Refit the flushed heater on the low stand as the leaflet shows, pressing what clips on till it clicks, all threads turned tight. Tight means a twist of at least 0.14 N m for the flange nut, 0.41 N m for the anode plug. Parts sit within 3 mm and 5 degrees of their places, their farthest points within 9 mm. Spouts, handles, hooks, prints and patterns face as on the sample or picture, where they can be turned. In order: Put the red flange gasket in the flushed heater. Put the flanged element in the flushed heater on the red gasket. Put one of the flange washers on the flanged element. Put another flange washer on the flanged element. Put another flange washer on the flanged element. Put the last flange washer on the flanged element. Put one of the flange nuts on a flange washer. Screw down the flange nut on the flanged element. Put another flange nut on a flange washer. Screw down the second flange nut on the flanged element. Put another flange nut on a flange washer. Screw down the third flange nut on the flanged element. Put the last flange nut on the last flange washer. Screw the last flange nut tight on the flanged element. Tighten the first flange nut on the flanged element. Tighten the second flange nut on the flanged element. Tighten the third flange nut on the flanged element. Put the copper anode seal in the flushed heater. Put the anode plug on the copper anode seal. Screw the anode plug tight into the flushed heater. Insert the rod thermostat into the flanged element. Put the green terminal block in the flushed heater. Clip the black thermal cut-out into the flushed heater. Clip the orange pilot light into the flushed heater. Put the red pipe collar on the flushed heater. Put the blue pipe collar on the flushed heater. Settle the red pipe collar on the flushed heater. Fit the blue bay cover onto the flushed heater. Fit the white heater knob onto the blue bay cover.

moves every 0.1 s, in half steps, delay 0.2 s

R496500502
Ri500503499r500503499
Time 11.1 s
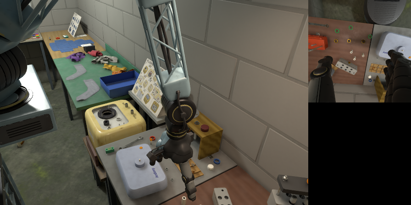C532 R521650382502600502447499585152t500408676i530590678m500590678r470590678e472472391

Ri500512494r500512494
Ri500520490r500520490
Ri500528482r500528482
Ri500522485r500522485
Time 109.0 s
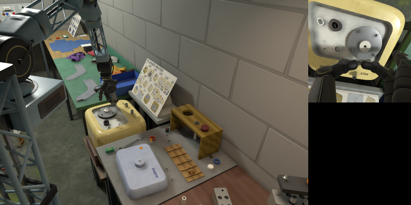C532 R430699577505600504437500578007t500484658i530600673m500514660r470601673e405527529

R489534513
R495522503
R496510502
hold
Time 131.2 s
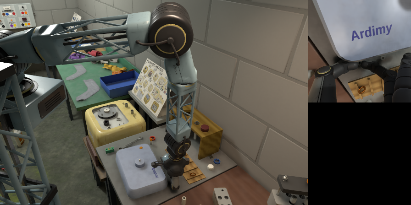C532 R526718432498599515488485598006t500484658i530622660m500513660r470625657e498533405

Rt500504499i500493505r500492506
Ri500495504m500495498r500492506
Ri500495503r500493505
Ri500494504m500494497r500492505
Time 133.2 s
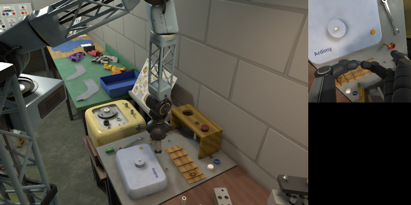C532 R507692464500599516500484599006t500484658i530596675m500513660r470598675e485506440

R423512618500510500500
R421512617500510500500
R417510614500510500500
R413510612500510500500
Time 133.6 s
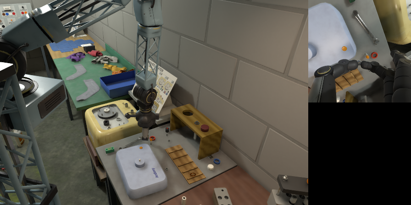C532 R492693487502599516507484599006t500484658i530596676m500513660r470598675e474507467

R412510610500510500500
R410512607500510500500
R407510604500510500500
R403510601500510500500
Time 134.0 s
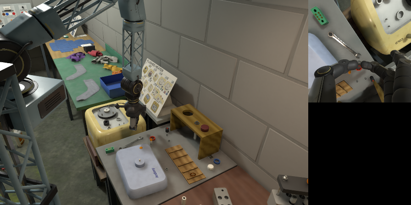C532 R476694510503599516515484598006t500484658i530596676m500513660r470598675e459509490

R402510600500510500500
R400510596498510501500
R399510594500510500500
R398510593500510500500
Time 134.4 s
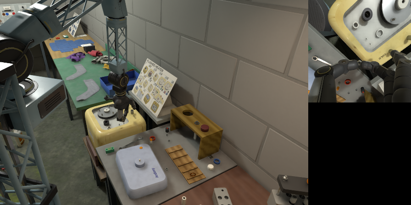C532 R457695530504599516523484596006t500484658i530596676m500513660r470598675e438512509

R399510594500510500500
R401512593
R402514591499504498500
R402518588
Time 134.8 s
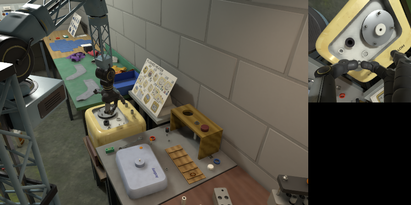C532 R437696550505599515530484594006t500484658i530596676m500513660r470598675e414515522

R408520582
R426528568
R447532552
R471536530
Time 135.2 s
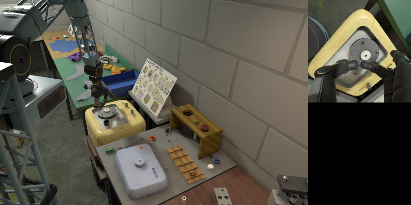C532 R417698568505599515532484594006t500484658i530596676m500513660r470598675e389521530

R487534514t500504497i500499501m500495498r500499500
R498524505
hold
Ri500499500r500497501
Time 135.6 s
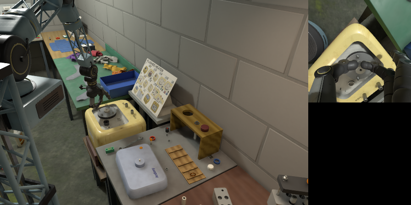C532 R409704574506599515531484594006t500484658i530596676m500513660r470598675e380528533

hold
hold
R499508503498502501500
R501510502
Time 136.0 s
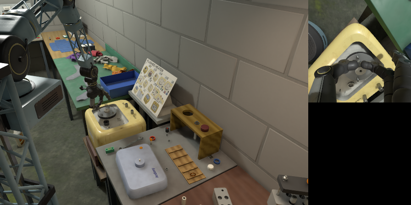C532 R409704575505599515531484594006t500484657i530594676m500513661r470595676e382529533

R501510502498500501500
hold
hold
hold
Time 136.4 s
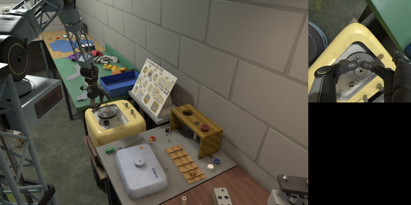C532 R410705575505599515532484593006t500484657i530594676m500513661r470595676e383530533

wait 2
R498512501502500499500
R498518501504500500500
R497526499506500499500
R497528499508500498500
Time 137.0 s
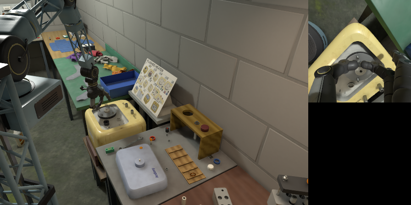C532 R410705575505599516532483593006t500484657i530594676m500513661r470595676e383530533

R496528500
R498524501502500499500
R499522503
R498520501t500502499m500495498
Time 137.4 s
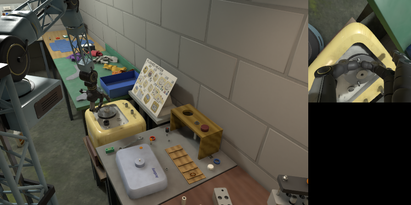C532 R409709574506598521531478592006t500484657i530594676m500513661r470595676e386533533

Rt500501499m500498499
Rt500499500m500501500
hold
Rt500498500m500502500
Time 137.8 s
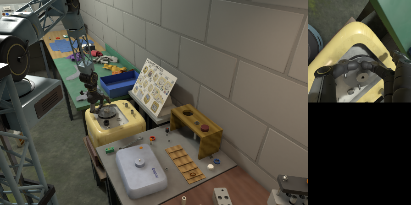C532 R409712574506598521531478592006t500484657i530594676m500513661r470595676e387535534

Rt500497500i500507497m500503500r500507497
Ri500518490r500517491
Ri500520489m500502499r500517491
Ri500519488r500516490
